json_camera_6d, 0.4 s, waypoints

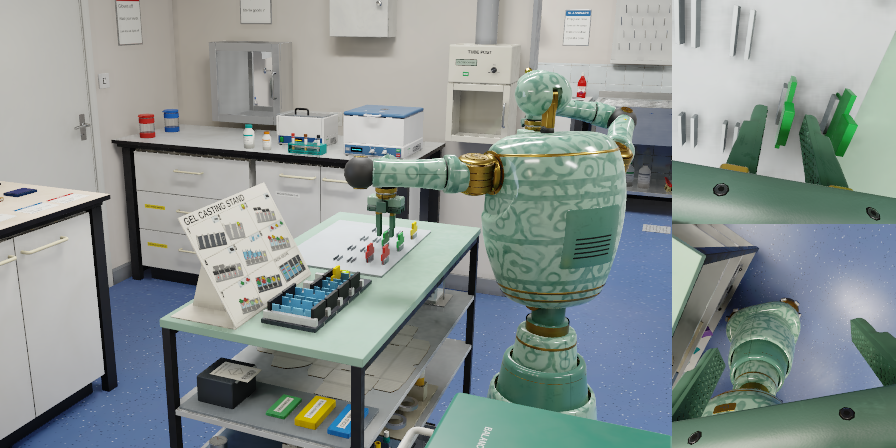R 672 -205 2535, 0 96 28, 92 -11 37, 110. L 159 28 2368, 1 96 28, 92 11 -39, 30. Base. Camera 741, 0 -96 -28
{"right": {"position": [0.672, -0.205, 2.535], "rotation": [-0.383, -0.254, 0.888, 0.924, -0.107, 0.368], "gripper": 0.110}, "left": {"position": [0.159, 0.028, 2.368], "rotation": [0.400, -0.255, 0.880, 0.917, 0.105, -0.386], "gripper": 0.030}, "base": [0.000, 0.000, 0.000]}

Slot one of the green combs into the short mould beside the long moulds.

{"right": {"position": [0.672, -0.205, 2.535], "rotation": [-0.383, -0.255, 0.888, 0.924, -0.107, 0.368], "gripper": 0.110}, "left": {"position": [0.159, 0.028, 2.368], "rotation": [0.399, -0.256, 0.880, 0.917, 0.106, -0.385], "gripper": 0.000}, "base": [0.000, 0.000, -0.001]}
